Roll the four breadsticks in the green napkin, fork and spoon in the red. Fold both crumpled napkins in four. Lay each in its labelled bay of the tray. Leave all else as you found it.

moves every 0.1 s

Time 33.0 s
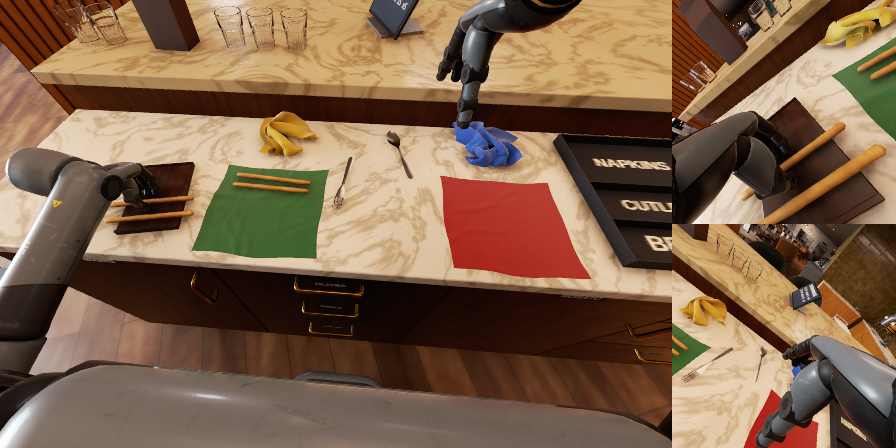C555 R543550343500600500507500600096t517487622i529606623m506607625r482607621e613541283 L387624352500600500512500401026t517475623i525432625m506432625r485432621e391596240 E505556

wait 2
L500501500
hold
L500501500
L500502499
Lt500499501
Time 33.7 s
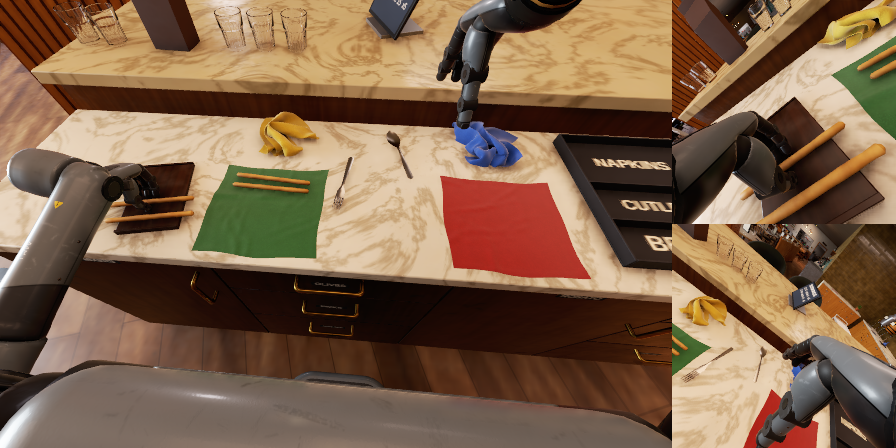C555 R543550343500600500507500600096t517487622i529606623m506607625r482607621e613541283 L387625352500600500512500401026t517474623i525432625m506432625r485432621e391596240 E505556

hold
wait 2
Lt500496500i500502500m500503500r500502500
Lt500494500i500505500m500506500r500504500
Lt500494500
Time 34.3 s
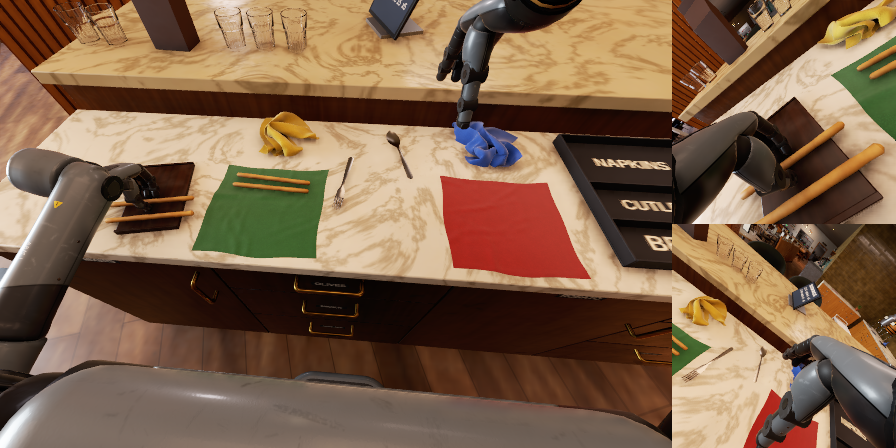C555 R543550343500600500507500600096t517487622i529606623m506607625r482607621e613541283 L387624352500600500512500401023t516473624i525433625m506434625r486433621e391596240 E505556

Lt500493499i500505500m500506500r500504500
Lt501492499i500505500m500506500r500504500
Li500505500m500506500r500504500
L500502501t501494500i500505500m500506500r500504500
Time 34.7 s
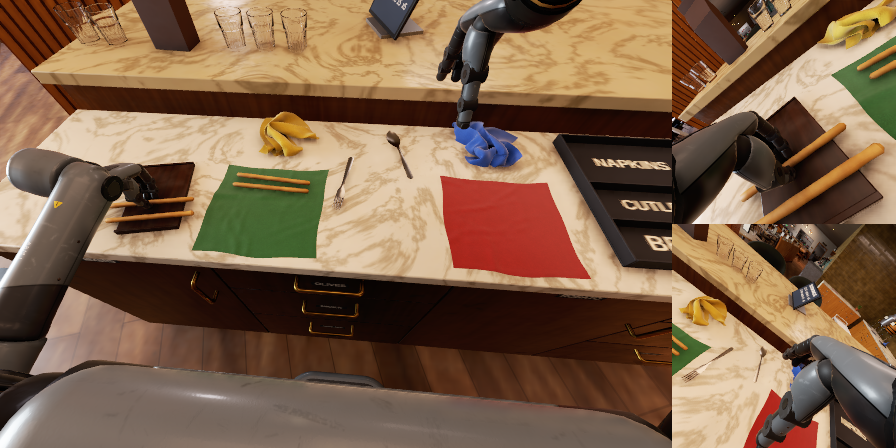C555 R543550343500600500507500600096t517487622i529606623m506607625r482607621e613541283 L387624352500600500512500401010t516467624i525440625m506441625r486438621e391596240 E505556

Lt500499499i499505500m500500499r500504500
Lt501495498i500501499m500502498r501507500
Lt501491497i500502498m500503498r501507500
hold
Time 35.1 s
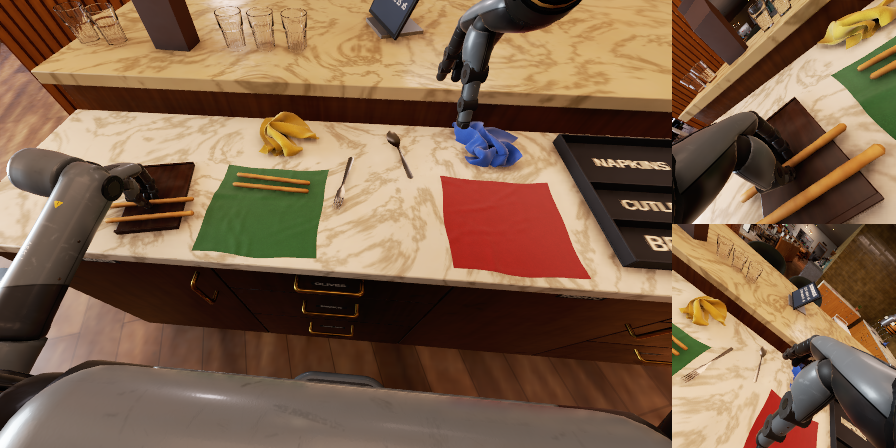C555 R543550343500600500507500600096t517487622i529606623m506607625r482607621e613541283 L387624352500600500512500401009t516468624i524442625m506442625r487444621e391596240 E505556

Lr500501500
Li500502500r500501499
Lr500502499
Lr500501499
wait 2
L500494500
